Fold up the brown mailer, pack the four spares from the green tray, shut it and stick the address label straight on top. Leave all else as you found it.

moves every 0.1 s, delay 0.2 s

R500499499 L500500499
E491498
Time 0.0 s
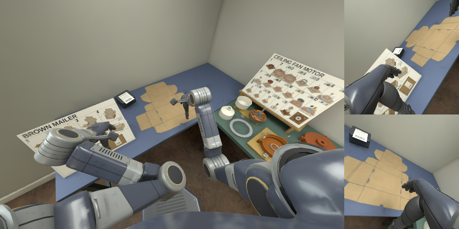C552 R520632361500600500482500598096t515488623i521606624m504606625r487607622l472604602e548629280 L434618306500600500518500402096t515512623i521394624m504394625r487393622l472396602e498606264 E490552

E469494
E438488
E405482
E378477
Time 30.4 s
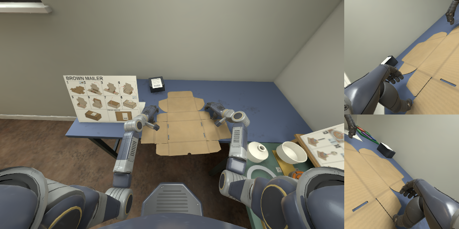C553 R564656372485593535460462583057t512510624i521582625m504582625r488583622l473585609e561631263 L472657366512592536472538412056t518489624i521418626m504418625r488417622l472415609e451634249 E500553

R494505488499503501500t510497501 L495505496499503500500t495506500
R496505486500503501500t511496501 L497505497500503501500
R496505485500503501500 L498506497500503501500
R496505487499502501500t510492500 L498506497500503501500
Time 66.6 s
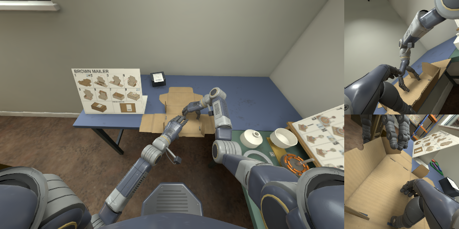C552 R534659367500600501401499515069t516505624i521589625m504589625r488589622l472591609e557617292 L515641335539575554457566439096t519515622i521396625m504396626r487395622l473398604e439632230 E500553

L505512516488509511500t493495501
L503520510487508512500
Rt496503500 L502524507487505513500t494495501
L502525506487502514500
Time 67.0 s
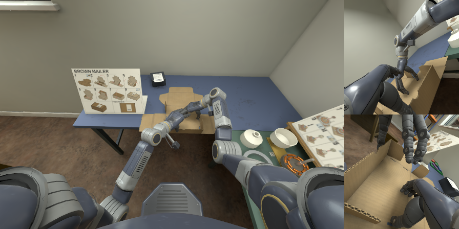C552 R534659367499600502401499515069t516505624i521589625m504589625r488589622l472591609e557618292 L517640343535585538443552437096t516514623i521396625m504394626r487393622l472396602e450634243 E500553

L502525503486501514500
Rm500498501 L502525501486501514500
L500522500487500514500t499498500
Rt495503501 L498518499488500513500t500498500
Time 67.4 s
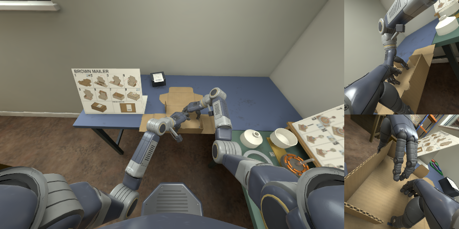C552 R534659367499600502401499515069t516505624i521589625m504589625r488589622l472591609e557618292 L518650344519596519432527432096t512511623i521396625m504394626r487393622l472396602e457633253 E500553

L497516498490500510500t502498500
L496513499492500507500t502499500
Rt495503500 L497507501495500504500
Rt498503500i500499500m501499500 L499505501498501502500t501499500
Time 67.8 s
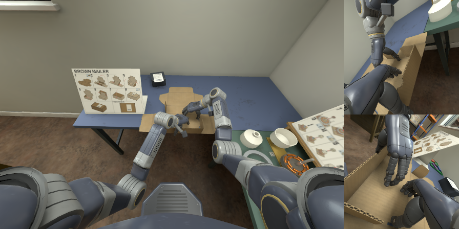C552 R534659367499600502401499515068t516505625i521589625m503589625r488589622l472591609e557618292 L517657342501600502429502429096t512510623i521396625m504394626r487393622l472396602e463631260 E500553

Rt499507500i500496500m501498500
Rt500512500i500493500m501496500 L499504502t500498500
R501514497m500496500 Lt500498501
Rt499509500i500497500
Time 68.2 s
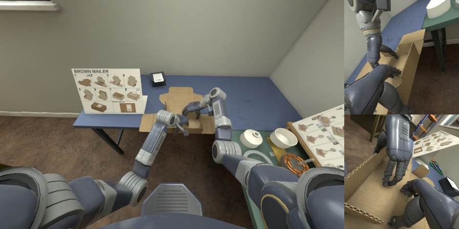C552 R534659367500600502401499515068t516505625i521588625m504589625r488589622l472591609e557618292 L516658342498600498429497430096t515509623i521396625m504394626r487393622l472396602e464631262 E500553

Rt499507500i500499500m500498500
Rt499506500
Rt499505500i500501500 Lt500498500
Rt499504500
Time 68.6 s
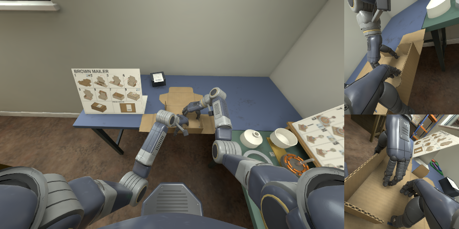C552 R534659367500600501401499515065t516506624i521585625m504587625r488589622l472591609e557617292 L516658342498600498429497430096t516509623i521396625m504394626r487393622l472396602e464631262 E500553

Rt499503500m500500501
Rt499502500 L499504501t499499500
Ri500502500 Lt499500500
Rm500501500
Rt499502500
hold
Rt499501500
hold
Rt499501501
Lt499499500
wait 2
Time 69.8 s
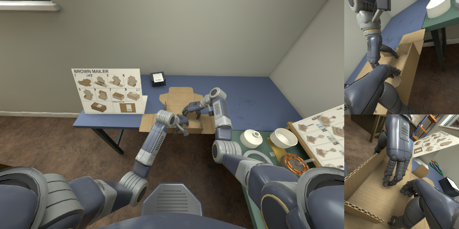C552 R534660367499600501401499515066t516505624i521586625m504587625r488589622l472591609e557617292 L516658342497600498429497430096t516509623i521396625m504394626r487393622l472396602e464631262 E500553

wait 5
Lt498499500
hold
hold
hold
hold
Lt500499500
hold
hold
L498505502
L497506503499501500500
R501510497 L497509503498501501500
R501505498 L497511502498501502500
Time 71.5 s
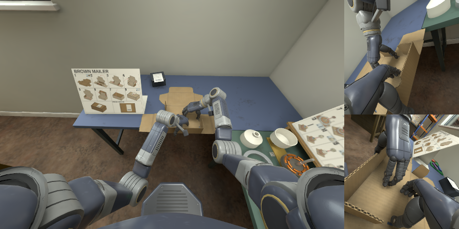C552 R534659367500600501401499515066t516505624i521586625m504587625r488589622l472591609e557617292 L516658342497600498429497430096t515508622i521396625m504394626r487393622l472396602e464631262 E500553

R503497499500500502500 L497511500e503500498
R507488501502499502500t499503500i500498500m500497500r500492500l500497501 Lt500500501m499499500
R513483503506496502500t500513499i500492500m500494500l500491501
R518486505508494502500t501525497i500486499m500491499r500493500 L496510499497500502500
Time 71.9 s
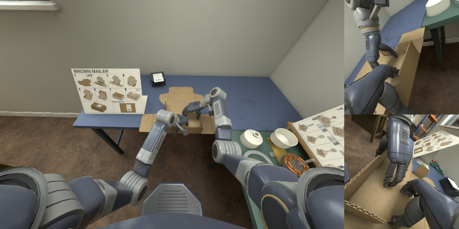C553 R535659366499600501401499514066t515506625i521587625m504588625r488589622l472591609e557617291 L516659342497600498428496431096t515508622i521396625m505395625r487393622l472396602e465630261 E500553

R522491506509492501500t500502500i500496500m500496500l500498499 L497510499t500499500
R523493507510492501500t500502500i500495500m500495500r500495500l500498499 Lm498499501
R520494506508493501500t499497501i500497501m500496501r500495500l500496500
R515495504506495501500r500495500l500494500
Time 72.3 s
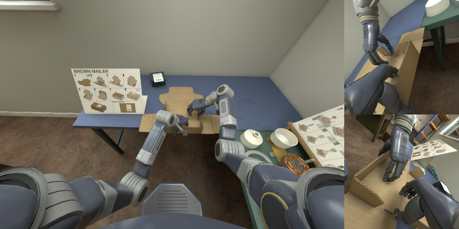C552 R542653369496599511400496506040t516524623i521576625m504580624r488580622l472583610e560617292 L515659342497600498428496431096t516509623i521396625m505394625r487393622l472396602e465630261 E500553

R508497502504497501500m500495500r500497500l500495500
R503499501t500504500i500497500m500499500 Lm499498501
Rt500499500i500499500m500499500
Rt500499500m500499500 Lm499497501
